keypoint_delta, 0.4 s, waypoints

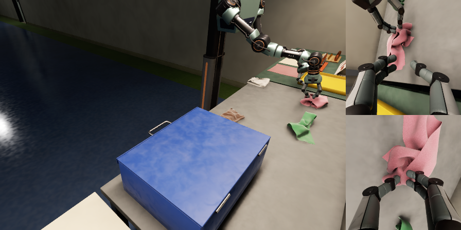R 877 580 1149, 23 97 -7, 84 -23 -48, 11, tips 0 -15 145, 12 14 147, -12 13 147. L 936 556 1318, -6 55 -83, -56 67 49, 28, tips 0 23 146, 12 -22 147, -12 -22 147. Base. Camera 1458, 0 54 84, 100 0 0

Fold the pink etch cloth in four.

R506501496509497496490502506t500508500i500491500m500491500 L500500500503497498498503502t500501500i500500500m500500500 B500500500
